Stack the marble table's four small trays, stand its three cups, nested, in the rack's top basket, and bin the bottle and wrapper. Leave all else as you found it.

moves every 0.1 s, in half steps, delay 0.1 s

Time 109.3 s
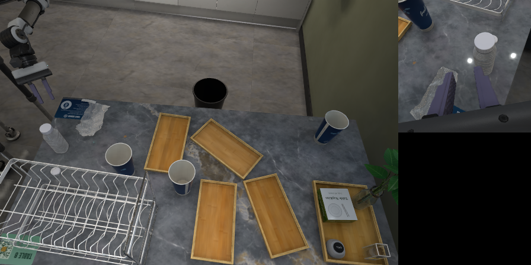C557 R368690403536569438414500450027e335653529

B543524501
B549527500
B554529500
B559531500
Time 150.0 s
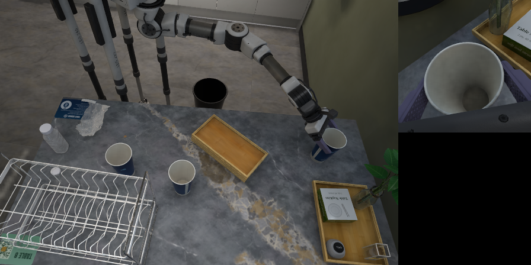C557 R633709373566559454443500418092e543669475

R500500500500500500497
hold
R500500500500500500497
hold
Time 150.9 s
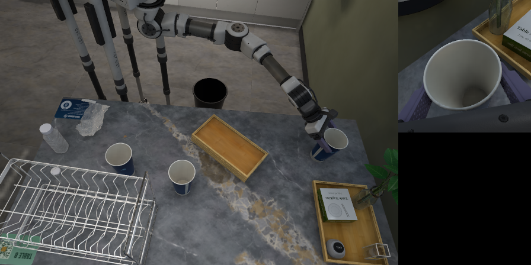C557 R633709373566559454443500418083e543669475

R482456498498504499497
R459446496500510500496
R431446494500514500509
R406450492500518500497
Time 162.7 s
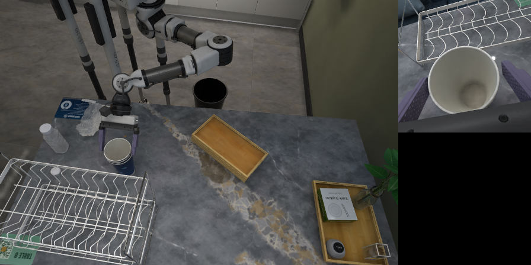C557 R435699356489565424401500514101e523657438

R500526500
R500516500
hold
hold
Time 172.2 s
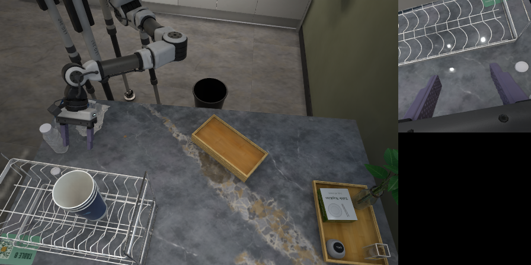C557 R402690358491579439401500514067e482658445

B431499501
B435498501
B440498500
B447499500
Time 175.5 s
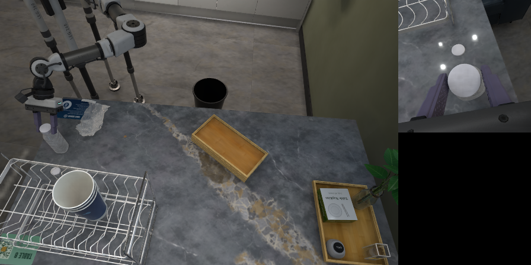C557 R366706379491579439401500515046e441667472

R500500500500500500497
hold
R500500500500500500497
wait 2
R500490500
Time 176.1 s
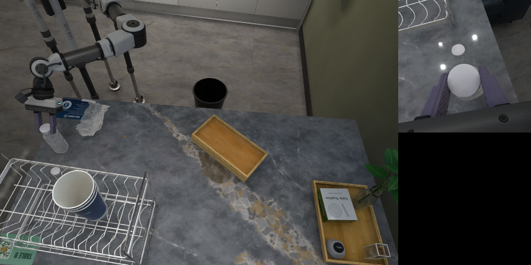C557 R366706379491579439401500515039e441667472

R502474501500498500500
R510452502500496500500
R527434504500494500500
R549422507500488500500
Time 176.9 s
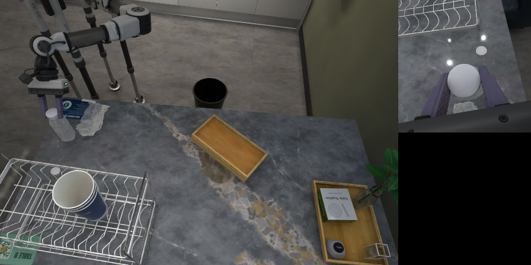C557 R382684382500579439400500500039e446656478

R600456545500474500500
R598466555500474500500
R597476564500474500500
R592484571500474500500
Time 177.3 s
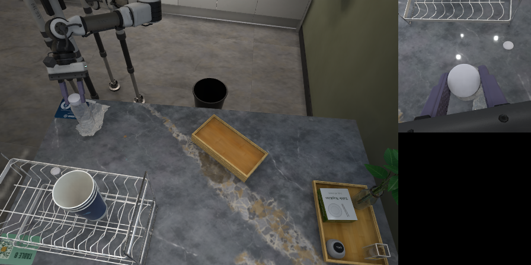C557 R402676392511579439402499482039e456651489

R590496577501474498500
R584504582501474498500e545504575
R581512587501474498500
R577516590502476501500
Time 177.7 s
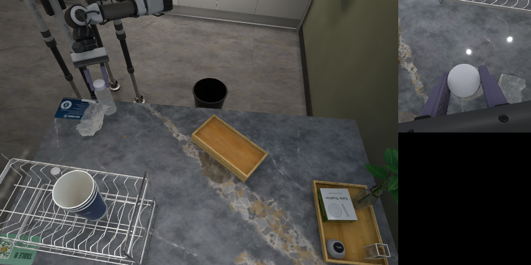C557 R420675408522578442407500464039e466650504

R576518591502476501500
R576518591500476500500
R576520591500476500500
R574520590502476501500
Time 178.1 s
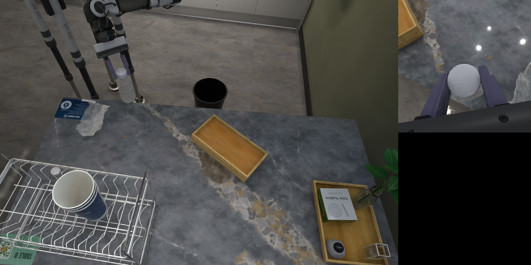C557 R436678427531578446414500449039e474652523

R573518592503476499500
R574518593501476498500e511524597
R574518593500476500500
R576520591502476501500
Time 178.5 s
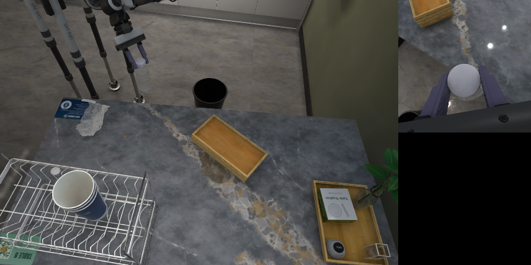C557 R451682446540578452424500436039e477656543

R574518593502476501500
R573518592500476500500
R573518592500476500500
R574518593501476498500
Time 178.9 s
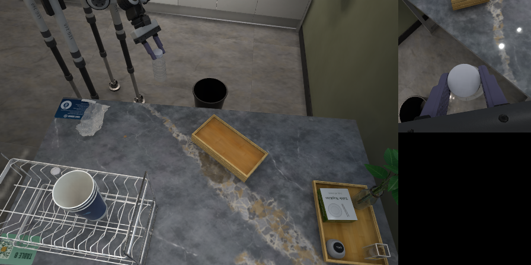C557 R466686464547579460435499424039e476662564

R574518593503476499500
R573518594502476501500
R572520593500476500500
R572520593500476500500
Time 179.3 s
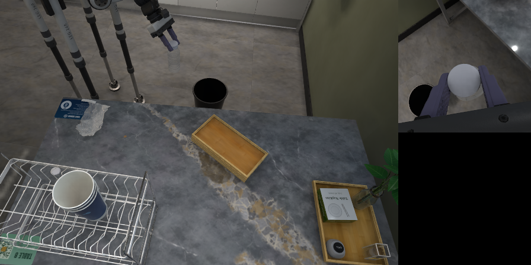C557 R481690483553579469449500414039e470667584

R574518593501476498500
R571516588500478500500
R564516580500480500500
R549514566500484500500
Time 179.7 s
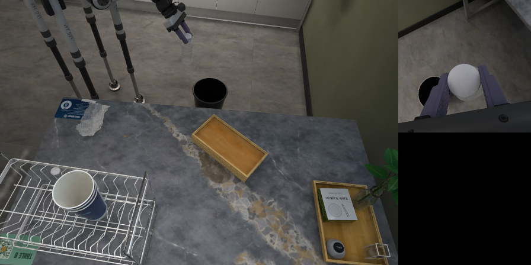C557 R495693501557579477463499407039e460672600

R536508549501488498500
R521504529
R511502512500496500500
hold
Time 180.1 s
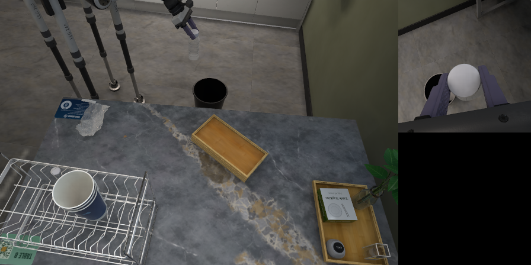C557 R502695510559579481470500405039e454675606

hold
hold
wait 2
R500504500e501510498
R500514500e501520498
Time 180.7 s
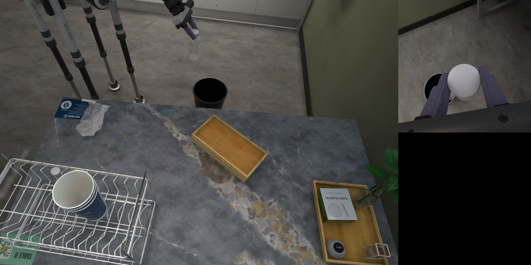C557 R502695510559579482471500404039e455675606

R500526500e500528500
R500534500e500534500
R500542500e500542500
R500552500e500550500
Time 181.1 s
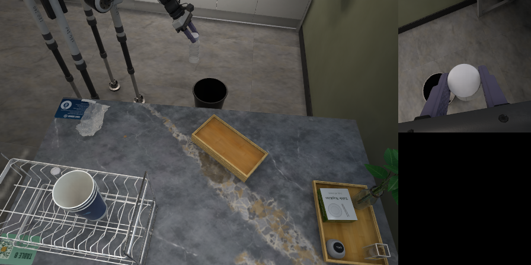C557 R502701510559579482471500404039e455680606

R500556500e499552502
R500554500e499552502
R500550500e500550500
R500546500e500548500
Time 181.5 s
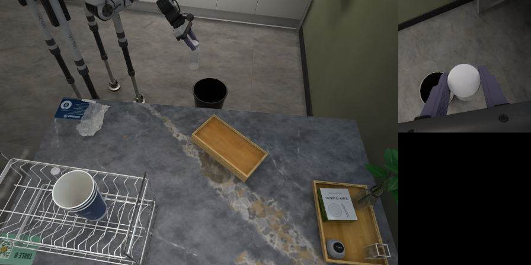C557 R502712510559579482471500404039e454691606

R500546500e500546500
R500546500e500544500
R500548500e500546500
R500546500e500548500
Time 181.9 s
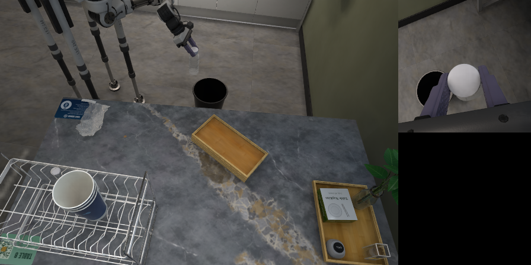C557 R502722510559579482471500404039e454700606

R500542500e500546500
R500540500e500540500
R500540500e500538500
R500542500e500542500
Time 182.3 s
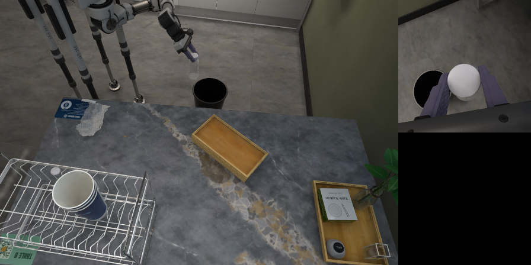C557 R502731510559579482471500404039e454709606

R500540500e500540500
R500538500e500538500
R500536500e500536500
R500534500e500536500
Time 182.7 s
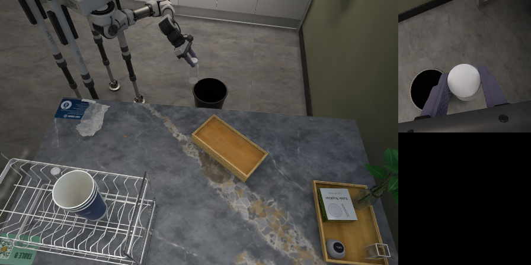C557 R502740510559579482471500404039e454719606

R500532500e500534500
R500532500e500532500
R500532500e500532500
R500532500e500532500
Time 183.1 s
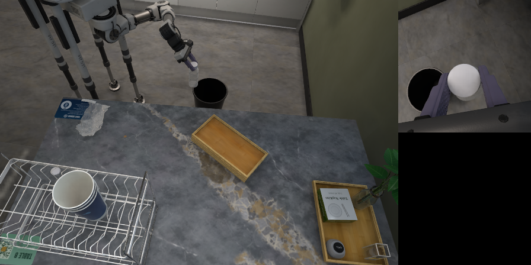C557 R502745510559579482471500404039e454725606

R500532500e500532500
R500532500e500532500
R500530500e501530498
R500524500e503528499
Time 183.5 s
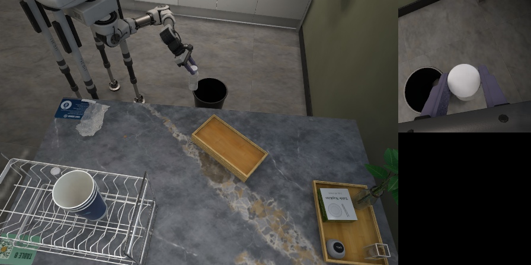C557 R502753510559579482471500404039e454733606

R500516500e502522501
Re502510497
hold
hold
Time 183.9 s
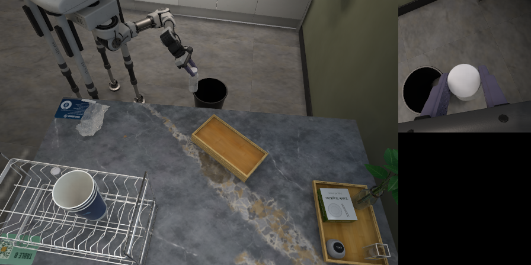C557 R502754510559579482471500404039e455735606

R499504502
hold
hold
hold
R504506515500496500500
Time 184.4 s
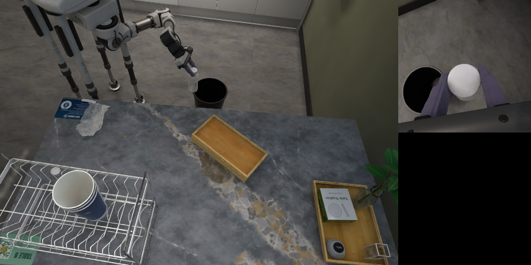C557 R502755510559579482471500404039e455736606

R508514535500492500500
R513522558502488501500
R517526577502484501500
R522526595500482500500
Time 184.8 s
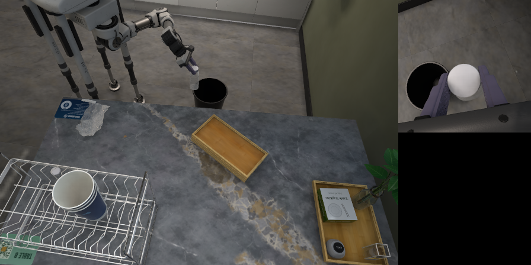C557 R504758519560579486477500403039e451737610

R525528605500480500500
R524528609500480500500
R526526610501480498500
R526526610501482498500
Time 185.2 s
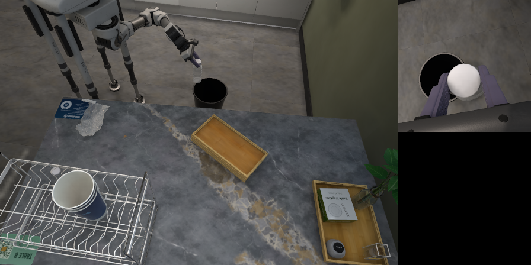C557 R509763540561579494490500400039e437743620

R524528609500482500500
R524532609500480500500
R524536606500478500500
R521540592500478500500
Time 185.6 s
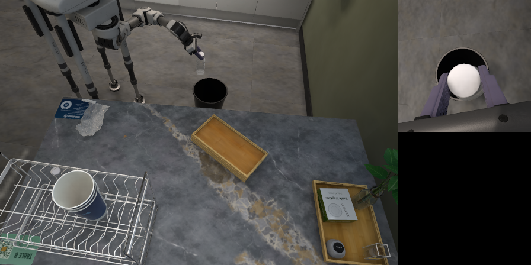C557 R514769562562579502504500400039e424747627

R516544575500478500500
R512540550500482500500
R507534529502486501500
R502520511503492499500
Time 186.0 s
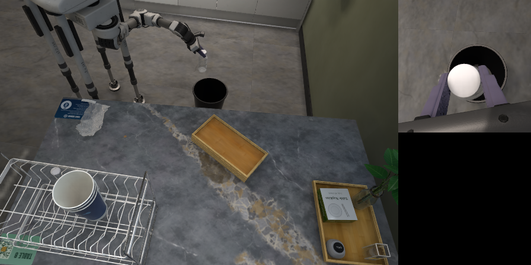C557 R518778576561579510517500402039e417752628

hold
hold
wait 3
R501498498
hold
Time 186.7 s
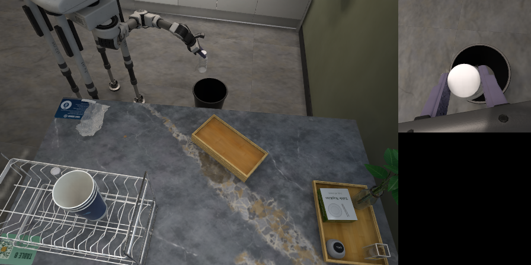C557 R518779576560579513520501402039e417753628

hold
hold
R508516498499500502500
R518534498
R528556498499500502500
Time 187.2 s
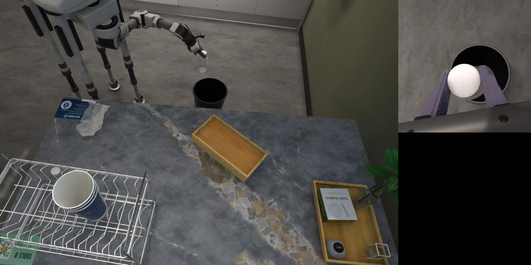C557 R518780576560579513520500402039e417753628

R536570498501500503500
R544586496499502504500
R549596495499502504500
R548600497
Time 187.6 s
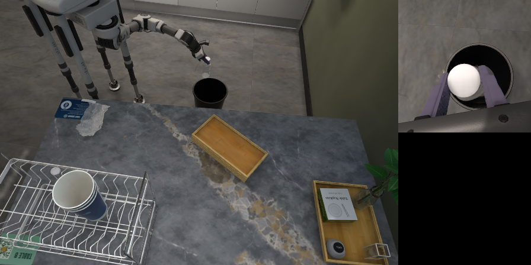C557 R526794576558580512519500402039e421759624

R546602497499500504500
R543604498
R540606498
R534608499499502502500
